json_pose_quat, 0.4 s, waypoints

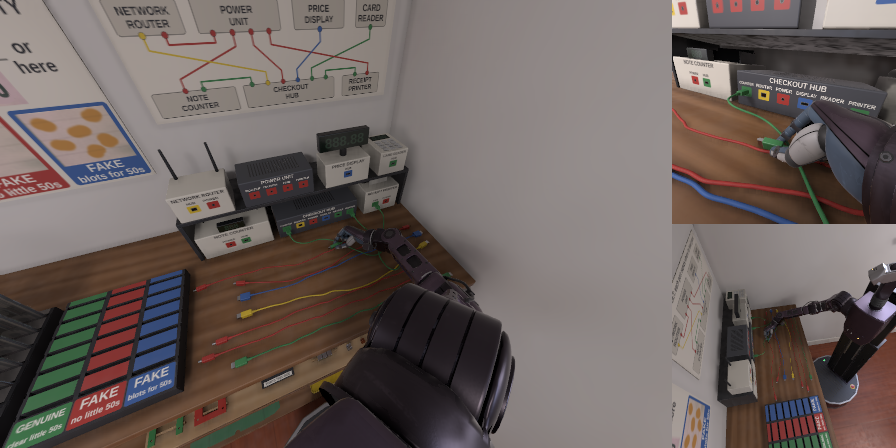R 409 -470 14, 49 47 -73, 86 -41 31, 0, tips 14 31 105, 13 48 106, 5 37 57, -8 34 52, -17 34 47. Base. Head -52 45. Camera 100 -67 623, 44 -56 -71, -79 -61 0
{"arm": {"position": [0.409, -0.470, 0.014], "rotation": [0.055, -0.757, -0.541, -0.362], "gripper": 0.000, "thumb": [0.014, 0.031, 0.105], "index": [0.013, 0.048, 0.106], "middle": [0.005, 0.037, 0.057], "ring": [-0.008, 0.034, 0.052], "little": [-0.017, 0.034, 0.047]}, "base": [0.000, 0.000, 0.000], "head": [-0.908, 0.784]}

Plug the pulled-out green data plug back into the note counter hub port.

{"arm": {"position": [0.409, -0.470, 0.021], "rotation": [0.077, -0.771, -0.523, -0.356], "thumb": [0.013, 0.041, 0.101], "index": [0.015, 0.036, 0.102], "middle": [0.005, 0.037, 0.054], "ring": [-0.008, 0.034, 0.049], "little": [-0.018, 0.034, 0.044]}, "head": [-0.906, 0.784]}
